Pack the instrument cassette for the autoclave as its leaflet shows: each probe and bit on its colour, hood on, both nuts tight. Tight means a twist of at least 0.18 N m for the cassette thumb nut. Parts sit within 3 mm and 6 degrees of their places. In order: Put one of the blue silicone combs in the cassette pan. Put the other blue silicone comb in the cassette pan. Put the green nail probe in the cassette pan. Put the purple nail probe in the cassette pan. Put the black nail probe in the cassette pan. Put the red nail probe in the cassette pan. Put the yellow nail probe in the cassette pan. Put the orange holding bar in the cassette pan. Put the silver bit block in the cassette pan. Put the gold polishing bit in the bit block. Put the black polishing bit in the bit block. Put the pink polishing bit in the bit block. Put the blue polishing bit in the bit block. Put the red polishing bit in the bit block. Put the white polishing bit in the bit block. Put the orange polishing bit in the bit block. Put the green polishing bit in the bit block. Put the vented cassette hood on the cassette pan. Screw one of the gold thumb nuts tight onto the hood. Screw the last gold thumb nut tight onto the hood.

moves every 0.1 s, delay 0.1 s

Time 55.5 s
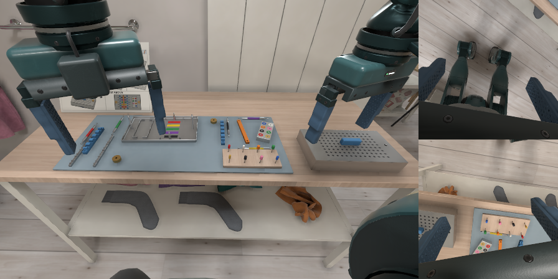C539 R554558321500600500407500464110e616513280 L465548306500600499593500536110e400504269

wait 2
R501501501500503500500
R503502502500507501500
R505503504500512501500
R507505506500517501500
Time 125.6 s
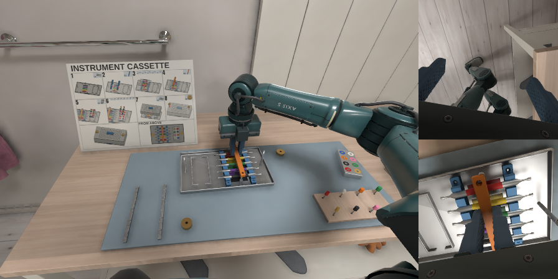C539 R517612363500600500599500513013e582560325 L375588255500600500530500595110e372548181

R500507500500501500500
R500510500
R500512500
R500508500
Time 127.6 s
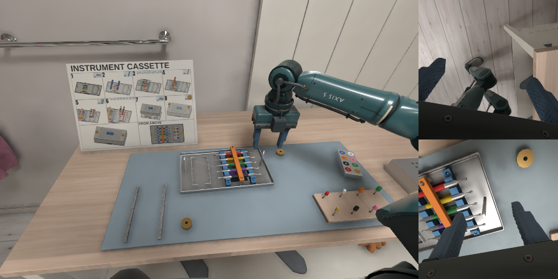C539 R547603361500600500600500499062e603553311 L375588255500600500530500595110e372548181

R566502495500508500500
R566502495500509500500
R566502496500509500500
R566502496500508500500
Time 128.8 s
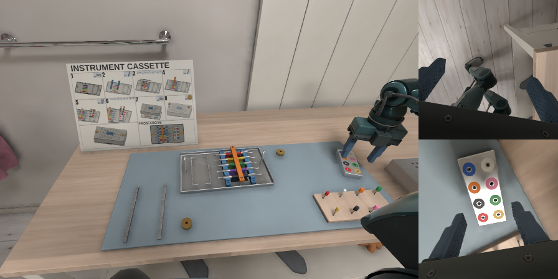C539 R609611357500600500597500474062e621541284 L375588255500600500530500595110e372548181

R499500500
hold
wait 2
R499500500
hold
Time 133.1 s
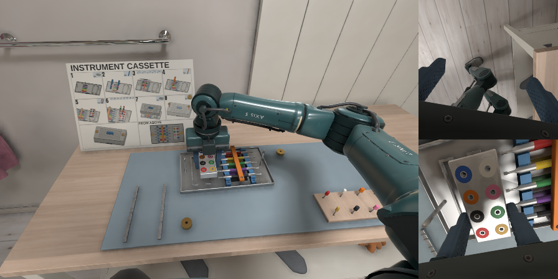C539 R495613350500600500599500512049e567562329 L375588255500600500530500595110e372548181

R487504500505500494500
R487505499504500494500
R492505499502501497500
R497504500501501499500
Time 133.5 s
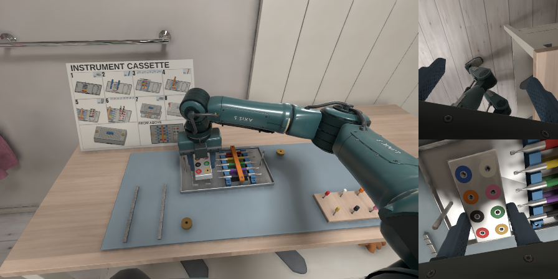C539 R491615350507600505599493512049e560563331 L375588255500600500530500595110e373548181

R499502500
R500503500
R500505500
R500504499
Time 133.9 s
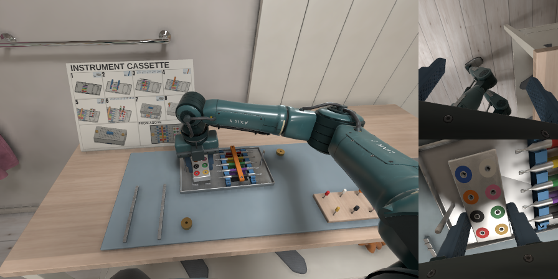C539 R490617350507600505599493511049e560563331 L375588255500600500530500595110e372548181

R498501498
R498499497
R498499497e499497501
R499500498499500501500e502498500
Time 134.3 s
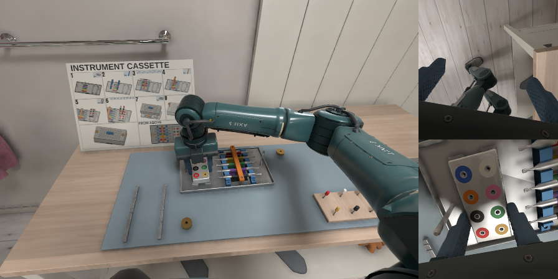C539 R489617349507600505599493511049e559563331 L375588255500600500530500595110e372548181

R499501498498500503500e504500499
R500503499497500504500
R500504500497500505500
R500504500
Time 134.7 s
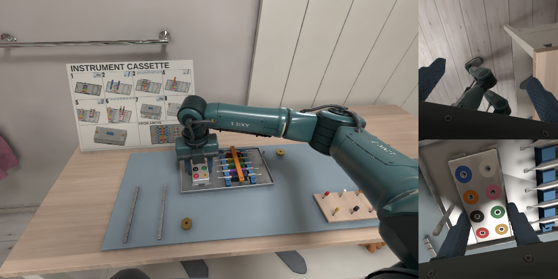C539 R489619349503600502599497511049e561564330 L375588255500600500530500595110e372548181

R500503501499500502500
hold
hold
hold
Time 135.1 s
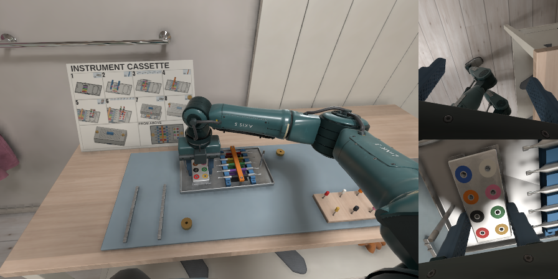C539 R489620350500600501599500511049e562565330 L375588255500600500530500595110e372548181

R500501500500500500510
R501501500500500500505
hold
R500501500
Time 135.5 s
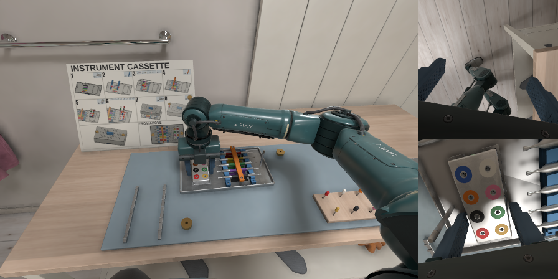C539 R489620350500600501599500511055e562565330 L375588255500600500530500595110e372548181

hold
hold
R500496500
R500488500
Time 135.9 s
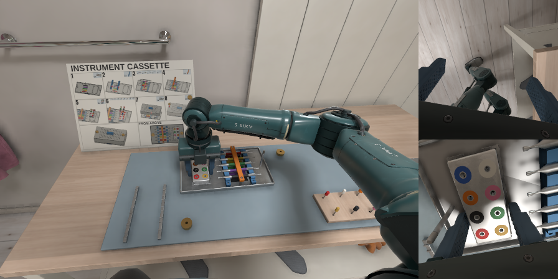C539 R489620350500600501599500511054e562565330 L375588255500600500530500595110e372548181

R507481497500502500464
R518478492499504500500
R533479487500507500500
R547483482500511500500
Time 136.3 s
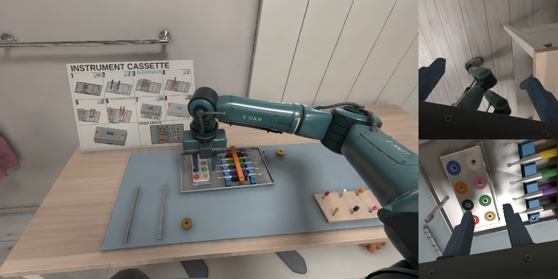C539 R497611347500600501600500505030e571561329 L375588255500600500530500595110e373548181

R556489478499514500500
R560492476499516500500
R561494475499517499500
R561494475499518499500
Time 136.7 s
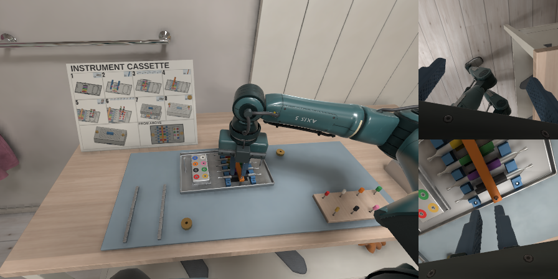C539 R522607337500600501598500482018e595557317 L375588255500600500530500595110e372548181

R562494475499518500500
R561494476499518500500
R561493476500518500500
R560494476500516500500
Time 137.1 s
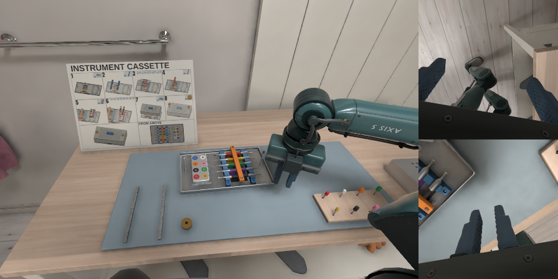C539 R549604326500600501590501456018e617546293 L375588255500600500530500595110e372548181

R559496476499514500500e526466430
R554500478499512500500e515472436
R543506483500509499500
R528512489500506499500
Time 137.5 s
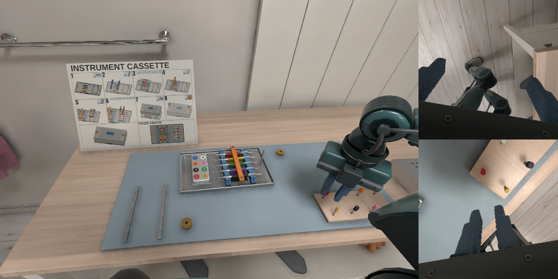C539 R572604317500600501580501441018e625533266 L375588255500600500530500595110e372548181

R515512495
R506506499500502500500
R501502500500501500500
hold
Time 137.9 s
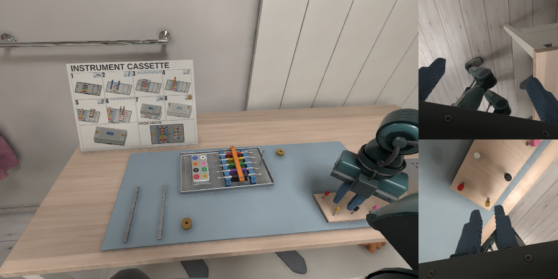C539 R576607316500600500578500438018e625531262 L375588255500600500530500595110e372548181

R500500500
R500505500
R499514500
R499520500
R500520500
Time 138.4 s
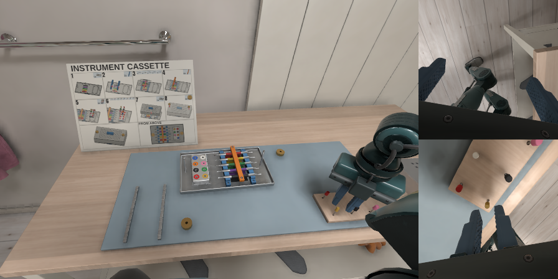C539 R576611316500600500579500438018e625531265 L375588255500600500530500595110e372548181

R500514500500500500481
hold
hold
hold
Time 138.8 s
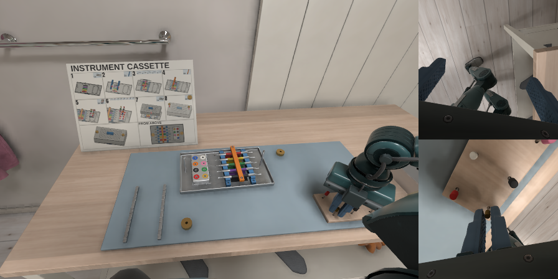C539 R575616316500600500579500438006e625532266 L375588255500600500530500595110e372548181

hold
hold
R500496500
R500490500
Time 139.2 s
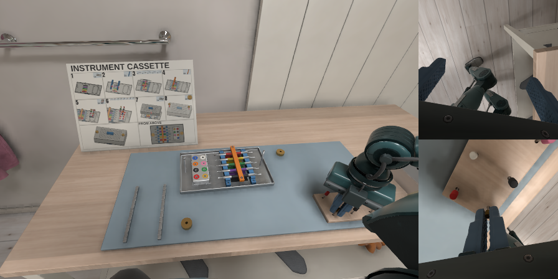C539 R575616316500600500579500438006e625532266 L375588255500600500530500595110e372548181

R495484502500499499500
R485479505500496499500
R471480510500493500500
R457486515501490500500
